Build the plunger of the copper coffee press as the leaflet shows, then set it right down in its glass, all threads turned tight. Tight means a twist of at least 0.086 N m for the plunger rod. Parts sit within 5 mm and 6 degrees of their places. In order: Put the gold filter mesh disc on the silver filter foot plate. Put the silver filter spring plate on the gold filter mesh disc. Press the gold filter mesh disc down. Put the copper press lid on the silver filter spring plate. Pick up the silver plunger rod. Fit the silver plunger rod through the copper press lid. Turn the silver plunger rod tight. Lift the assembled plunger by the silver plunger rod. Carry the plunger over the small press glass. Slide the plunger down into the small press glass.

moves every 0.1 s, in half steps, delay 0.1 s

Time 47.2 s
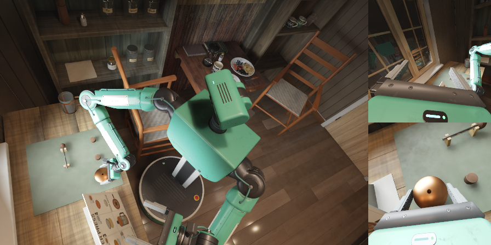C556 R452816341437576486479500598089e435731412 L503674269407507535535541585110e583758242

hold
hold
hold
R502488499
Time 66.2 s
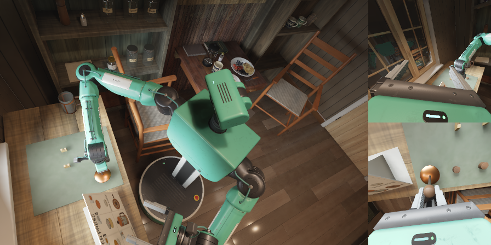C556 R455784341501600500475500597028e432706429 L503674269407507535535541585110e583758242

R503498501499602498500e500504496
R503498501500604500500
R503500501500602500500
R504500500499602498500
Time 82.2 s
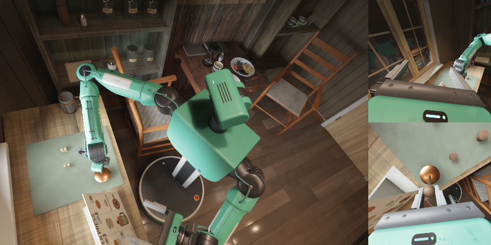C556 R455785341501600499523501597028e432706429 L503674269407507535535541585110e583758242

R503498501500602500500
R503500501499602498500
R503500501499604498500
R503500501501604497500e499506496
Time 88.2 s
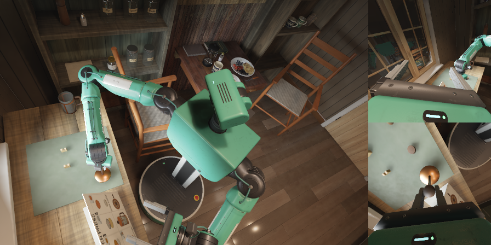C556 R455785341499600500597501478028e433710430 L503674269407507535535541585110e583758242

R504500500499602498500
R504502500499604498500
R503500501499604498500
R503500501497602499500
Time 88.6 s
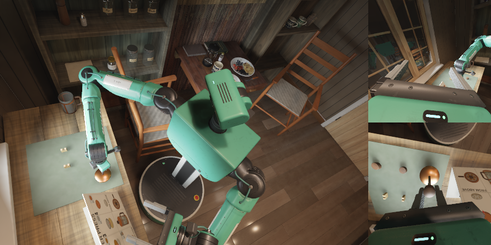C556 R455785342499600501553501415028e434712430 L503674269407507535535541585110e583758242

R503500501497602499500
R503500501499602498500e500506496
R502500499499604498500
R502500499497604499500
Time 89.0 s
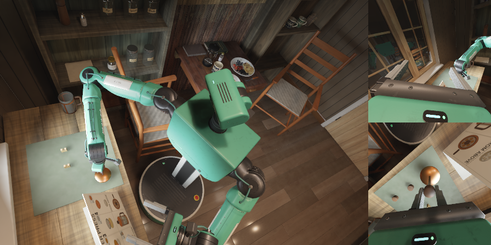C556 R455785342500600501478501402028e434713430 L503674269407507535535541585110e583758242

R504500499497602499500
R503500501499596498500
R503500501500560500500
R502498499500522500500
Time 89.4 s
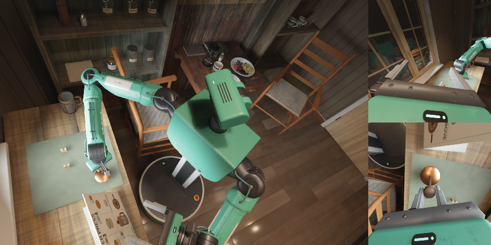C556 R455785342500600501425501434028e435716431 L503674269407507535535541585110e583758242

hold
hold
R504498500501496502500
R504496500501492502500
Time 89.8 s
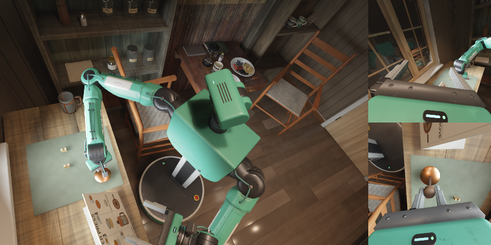C556 R455785342500600501424501435028e435716430 L503674269407507535535541585110e583758242

R503486501500494500500
R502474499
R502462499e494482500
R501452504498498501500
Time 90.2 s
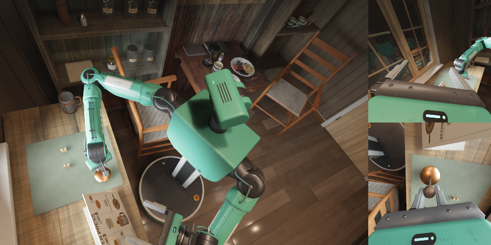C556 R455780342501600501426501433028e435714431 L503674269407507535535541585110e583758242

R491438521500492500500
R476432539501484502500
R461446561501476502500
R451466580500470500500
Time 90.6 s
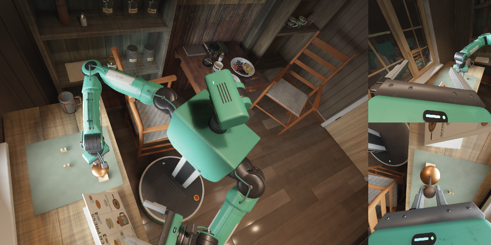C556 R450768350500600501434501425028e437704441 L503674269407507535535541585110e583758242

R443474587500468500500
R443476587501466502500
R445476587501466502500
R445476587501466502500
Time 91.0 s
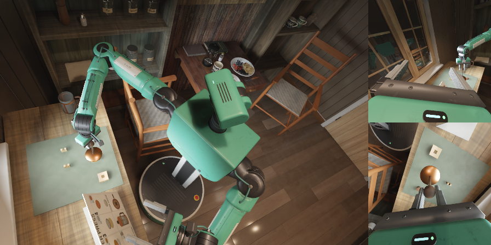C556 R437763369500600500455500411028e449691459 L503674269407507535535541585110e583758242

R443476587503466501500
R443476587503466501500
R445476587501466502500
R445476587501466502500e545472537
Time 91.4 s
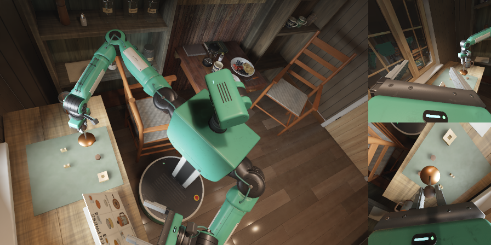C556 R424758388500600500480500402028e460681470 L503674269407507535535541585110e583758242

R445476587503466501500
R445476587503464501500
R446478584501466502500
R447480581501468502500
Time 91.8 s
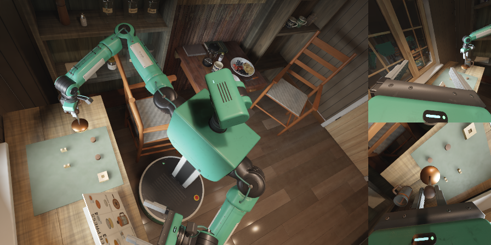C556 R411754407500600500506500400028e469676476 L503674269407507535535541585110e584758242

R452486577503470501500
R457490569503472501500
R458494566501474502500e506504504
R458496566501476502500e503508503
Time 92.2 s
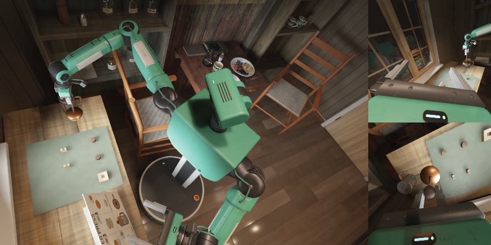C556 R400752423500600500527500404028e472674478 L503674269407507535535541585110e584758242

R458496566501476502500
R461496561503476501500
R469494550503480501500
R480496533501486502500
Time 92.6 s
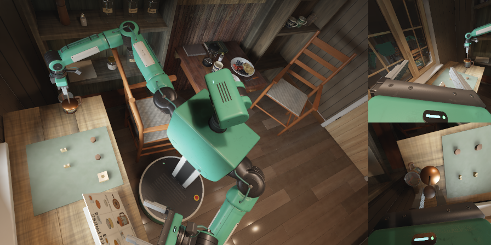C556 R391752436500600501543501410028e472675478 L503674269407507535535541585110e584758242

R491496516
R500496504500498500500
R504496500
hold
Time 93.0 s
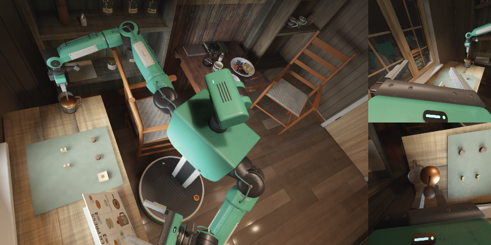C556 R390752438500600500546501411028e472675478 L503674269407507535535541585110e584758242

hold
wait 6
R496498508505500502500
R487500517513500506500
R478504527521500509500
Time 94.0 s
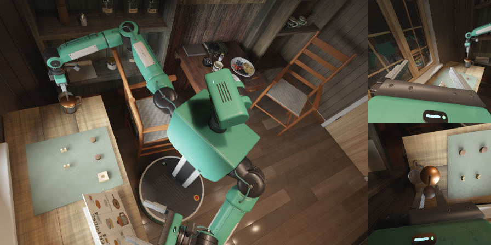C556 R389752439498600503546504411028e471675477 L503674269407507535535541585110e584758242

R472508534526500512500
R474510533523500511500
R480510527518500508500
R491512516510500505500
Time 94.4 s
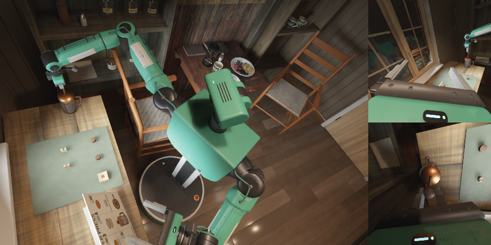C556 R383755446491597520545522414028e468675475 L503674269407507535535541585110e584758242

R500516506
R503516501501500502500
R504514499
R504510494
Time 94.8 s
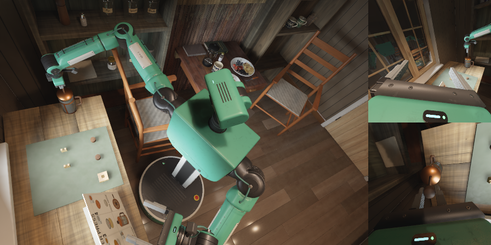C556 R382759448489597523545526414028e467676475 L503674269407507535535541585110e584758242

R505504492
R509502490
R510502492
R506502498497500497500
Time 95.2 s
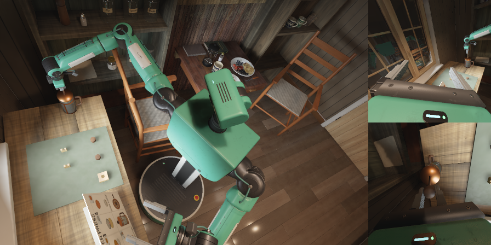C556 R382761446489597524545526415028e466676474 L503674269407507535535541585110e584758242

R500504506492500495500
R492506520485500493500
R489506528481500490500
R486508533479500489500
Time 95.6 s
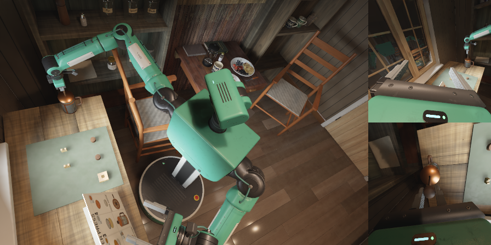C556 R381763449494599515546516413028e466677474 L503674269407507535535541585110e584758242

R485508535479500489500
R491504522487500494500
hold
hold
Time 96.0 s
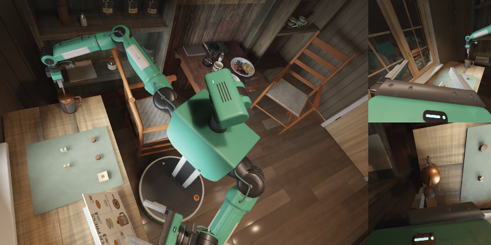C556 R378765454501600502547502411028e464679473 L503674269407507535535541585110e584758242

hold
hold
hold
R503496503500500500500
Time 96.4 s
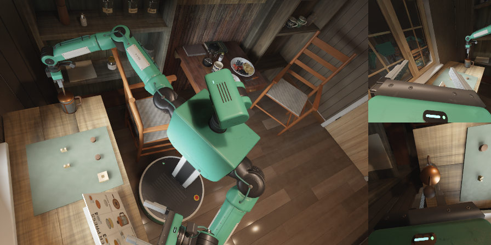C556 R378765454500600503546502411028e464679473 L503674269407507535535541585110e584758242

hold
hold
R503496501
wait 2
R503512501
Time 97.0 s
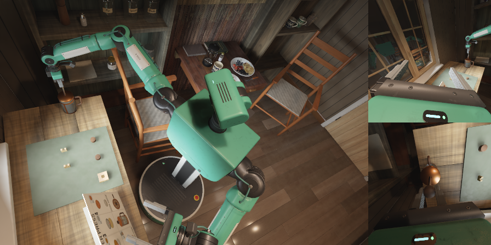C556 R378765455501600502546502411028e464679473 L503674269407507535535541585110e584758242

R503530501
R502544499
R502552499
R502556499
